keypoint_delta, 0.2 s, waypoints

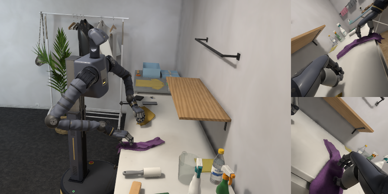R -69 911 1492, 43 90 0, 90 -43 1, 37, tips 15 22 124, 21 74 125, 4 74 125, -12 75 122, -27 77 109. L 0 884 1782, 21 92 -33, -50 39 78, 0, tips 14 -41 123, 21 -50 125, 4 -50 125, -13 -51 122, -28 -53 109. Base. Camera 1042, 2 35 94, 100 -6 0

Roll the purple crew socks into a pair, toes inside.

R513504500492504500507497500t500492501i500500500m500500500r500500500l500500500 L501500500500501500500501500t501499499i500502500m500501500r500500500l500500500 B500500500
